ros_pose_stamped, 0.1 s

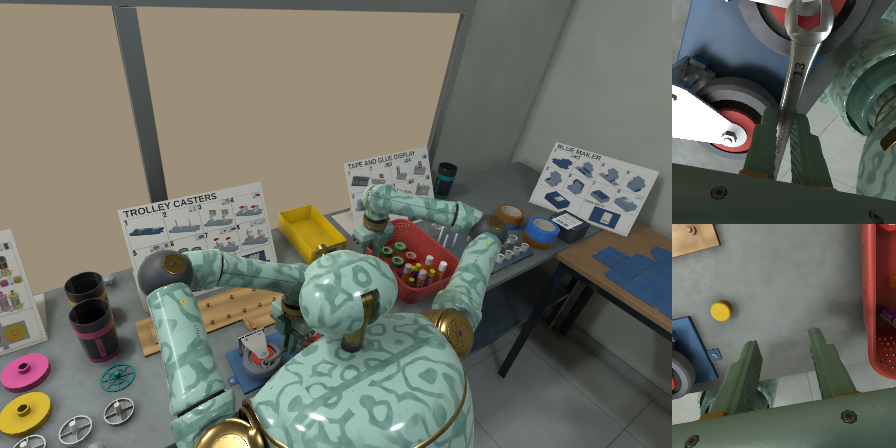R 468 -325 176, 1 0 -100, -1 -100 0, 40. L 363 -8 91, -4 12 -99, -96 -27 1, 13. Base. Camera -184 315 926, 64 -50 -58, -55 -83 10
right_pose: {position: {x: 0.4684, y: -0.3248, z: 0.1756}, orientation: {x: -1.000, y: 0.004, z: -0.004, w: 0.001}}
right_gripper: {position: 0.0397}
left_pose: {position: {x: 0.3626, y: -0.0079, z: 0.0908}, orientation: {x: -0.795, y: 0.603, z: 0.053, w: 0.037}}
left_gripper: {position: 0.0126}
base: {forward: 0.0000, left: 0.0000, turn_left: 0.000}

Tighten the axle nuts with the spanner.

right_pose: {position: {x: 0.4683, y: -0.3247, z: 0.1758}, orientation: {x: -1.000, y: 0.004, z: -0.004, w: 0.001}}
left_pose: {position: {x: 0.3625, y: -0.0078, z: 0.0909}, orientation: {x: -0.795, y: 0.603, z: 0.053, w: 0.036}}
left_gripper: {position: 0.0002}
base: {forward: 0.0000, left: -0.0002, turn_left: 0.000}
